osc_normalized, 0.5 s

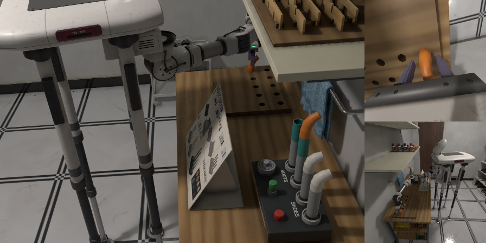R 768 407 86, 0 0 -100, 20 98 0, 54. Base. Camera 47 -1393 1091, 15 80 -58, 97 -23 -7

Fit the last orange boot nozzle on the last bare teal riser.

[-0.001, -0.002, -0.209, 0.000, 0.000, 0.000, 0.57, 0.000, 0.000, 0.000]
